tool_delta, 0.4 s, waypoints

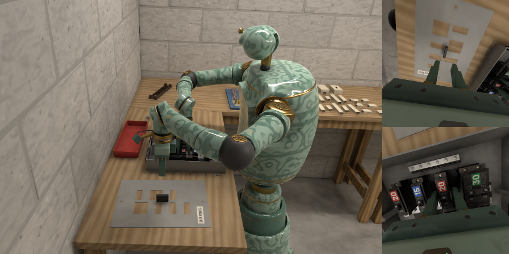R -1 756 1194, 0 98 -22, -100 0 -1, 35. L -71 656 910, -1 100 0, -4 0 100, 29. Base. Camera 1661, 2 47 88, 100 -4 0

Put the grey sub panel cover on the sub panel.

R503501486500499501501 L500499535500500500501 B500500500
